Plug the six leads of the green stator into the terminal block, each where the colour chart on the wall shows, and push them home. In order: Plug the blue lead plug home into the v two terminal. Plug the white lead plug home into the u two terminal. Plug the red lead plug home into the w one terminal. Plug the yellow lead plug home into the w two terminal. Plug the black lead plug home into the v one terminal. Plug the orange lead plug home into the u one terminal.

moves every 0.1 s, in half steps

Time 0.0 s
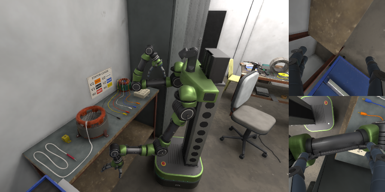C532 R528628543500600500401500510126t500425646i512574647m488574647e483654546 L437770400454588488588545487126t500575645i512426647m488426647e531726425

R502500501 L502498499
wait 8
Rt500501500i500499500m500499500 L502498501
R502498499t500509500i500491500m500491500 L518500505499500504500
Rt500512500i500488500m500488500 L538502510498502509500
Rt500511500i500489500m500489500 L568504515495502512500
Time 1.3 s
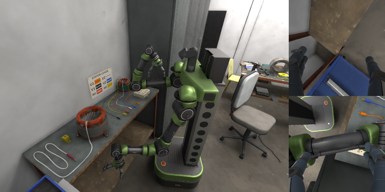C532 R528628543500600500401500510116t500432646i512566647m488566647e483654546 L439771401452587488587547486126t500575645i512426647m488426647e535728426

Rt500510499i500490499m500490499 L590504519493502514500
Rt500511500i500489500m500489500 L607504529493500512500
Rt500511500i500489500m500489500 L614504539492498510500
Rt500512500i500488500m500488500 L614504554493496506500
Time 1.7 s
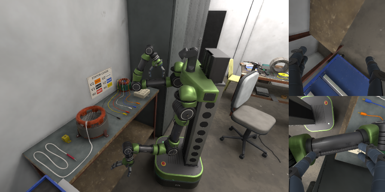C532 R528628543500600500401500510091t500445646i512553647m488553647e483654546 L456771406445582485584552484126t500575645i512426647m488426647e556732430

Rt500511498i500489497m500489497 L612506563
Rt500511494i500489493m500489493 L607508573501498502500
Rt500512488i500488487m500488487 L602510578507500502500
Rt500512485i500488486m500488486 L597510583514504505500
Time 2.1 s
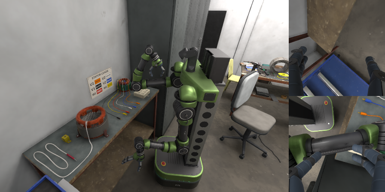C532 R528628543500600500401500510062t500459641i512539641m488539641e483654546 L475773418444581483583554485126t500575645i512426647m488426647e577731432

Rt500511489i500489490m500489490 L592510585521508507500
Rt500511494i500489495m500489495 L585510583525510510500
Rt500511498i500490499m500490499 L577510577528510511500
Rt500512500i500488500m500488500 L562508562526510512500
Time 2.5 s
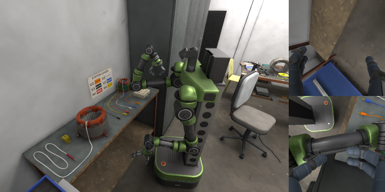C532 R528628543500600500401500510035t500473630i512525631m488525631e483654546 L491775433439579497579560488126t500575645i512426647m488426647e596727429

Rt500506498i500496499m500496499 L547506545521508509500
Rt500502500i500497500m500497500 L528504528514506505500
Rt500504498i500497499m500497499 L514502513507502502500
Rt500511494i500491496m500491496
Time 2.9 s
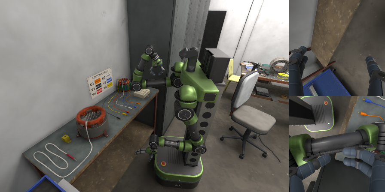C532 R528628543500600500401500510023t500479629i512519630m488519630e483654546 L497776439436577507576564492126t500575645i512426647m488426647e605723427

Rt500502499i500498499m500498499
Rt500507497i500494498m500494498
Rt500496504i500503502m500503502
Ri500502502m500502502
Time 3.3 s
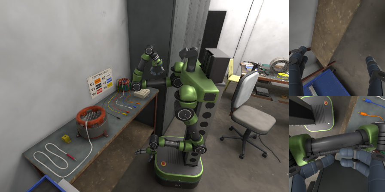C532 R528628543500600500401500510012t500485627i512515629m488515629e483654546 L497776439436577507576564492126t500575645i512426647m488426647e605723427

R504498499
L500498500
hold
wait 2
R502498501
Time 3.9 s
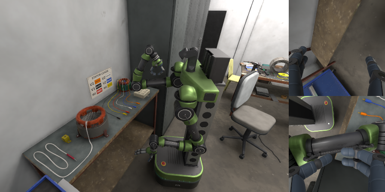C532 R528628543500600500401500510017t500482629i512517630m488517630e483654545 L497775439436577507576564492126t500575645i512426647m488426647e605723427

R502494501 L502494499
R502486499e501488502 L502486499e500486500
R502478499e501480502 L502478499e500476500
R504470499e501472502 L500470500e500466500
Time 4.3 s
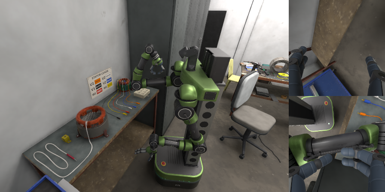C532 R528625543500600500401500510017t500482629i512517630m488517630e483651546 L497773439436577507576564492126t500575645i512426647m488426647e605721427

R504464499e501466502 L500464500e498462501
R502456499e501456502 L500454500e498456501
R502448499e501450502 L500448500e500452500
R502442499e499442502 L502440499e500450500
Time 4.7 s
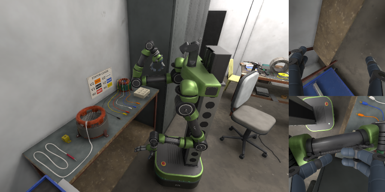C532 R528617543500600500401500510017t500482629i512517630m488517630e483644546 L497765439436577507576564492126t500575645i512426647m488426647e605714427

R502438499e499438502 L502438499e500450500
R502440499e499442502 L502440499e500450500
R502446499e501446502 L500446500e500450500
R502450501e501452502 L500450500e500450500
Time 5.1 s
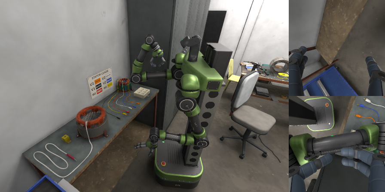C532 R528607543500600500401500510017t500482629i512517630m488517630e483633546 L497754439436577507576564492126t500575645i512426647m488426647e605705427

R502450501e501452502 L500450500e500450500
R502450499e501450502 L502448501e500450500
R502448499e500450500 L502448501e500450500
R504450499e500452500 L502450499e500450500
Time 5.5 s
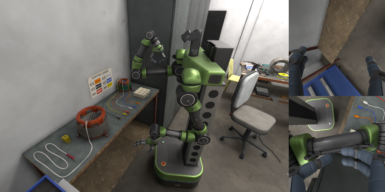C532 R528598543500600500401500510017t500482629i512517630m488517630e483625546 L497745439436577507576564492126t500575645i512426647m488426647e605696427

R504448499e501450502 L500448500e498450501
R502450499e501452502 L500450500e498450501
R502448499e501448502 L500446500e498450501
R502448499e501450502 L502448499e500450500
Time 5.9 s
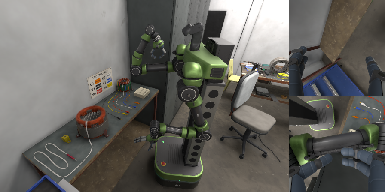C532 R528589543500600500401500510017t500482629i512517630m488517630e483616546 L497736439436577507576564492126t500575645i512426647m488426647e605687427

R502450499e501450502 L502448499e500450500
R502450499e501452502 L502452499e500450500
R502452499e501452502 L500452500e500450500
R502448501e501448502 L500448500e500450500
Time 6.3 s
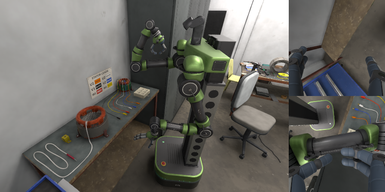C532 R528580543500600500401500510017t500482629i512517630m488517630e483607546 L497728439436577507576564492126t500575645i512426647m488426647e605678427

R504448501e501448502 L502446499e500450500
R504448501e501450502 L502448499e500450500
R504450499e500452500 L502450501e500450500
R502450499e500452500 L501452502e500450500
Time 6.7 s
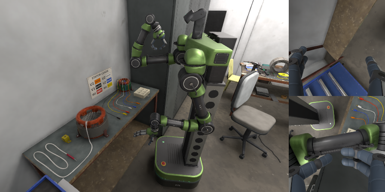C532 R528571543500600500401500510017t500482629i512517630m488517630e483598546 L497719439436577507576564492126t500575645i512426647m488426647e605669427

R502448499e500450500 L500448500e500450500
R502450499e501450502 L502448499e498450501
R502448499e501450502 L502446499e500450500
R502450499e501452502 L502450499e500450500
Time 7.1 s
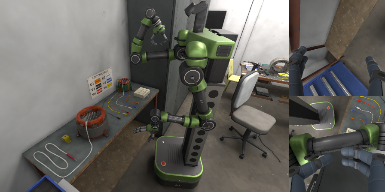C532 R528563543500600500401500510017t500482629i512517630m488517630e483589546 L497711439436577507576564492126t500575645i512426647m488426647e605660427

R502448499e501450502 L502448499e500450500
R502450499e501452502 L502452499e500450500
R504450499e501452502 L502450499e500450500
R504448499e501448502 L500448500e498450501
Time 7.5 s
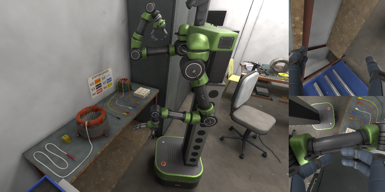C532 R528553543500600500401500510017t500482629i512517630m488517630e483580546 L497701439436577507576564492126t500575645i512426647m488426647e605651427

R504448501e501450502 L500446500e498450501
R502448501e501448502 L500446500e498450501
R502448499e501450502 L502448501e500450500
R502450499e500452500 L502450501e500450500
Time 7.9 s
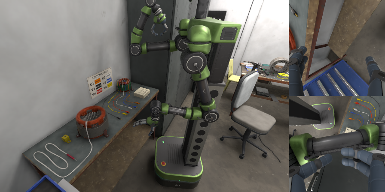C532 R528544543500600500401500510017t500482629i512517630m488517630e483571546 L497692439436577507576564492126t500575645i512426647m488426647e605642427

R502450499e500450500 L502450499e500450500
R504450499e501452502 L502450499e500450500
R504450499e501450502 L502450499e500450500
R504452499e501452502 L502452499e500450500
